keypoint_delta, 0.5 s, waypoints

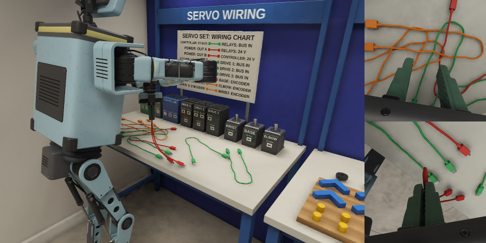R -142 397 1145, 8 96 -26, 95 1 32, 3. L -210 372 1394, 28 95 11, 37 0 -93, 34. Base. Camera 566, 1 34 94, 100 -2 0

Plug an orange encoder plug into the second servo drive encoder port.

R440595523495507533485507534 L500500500 B500500500
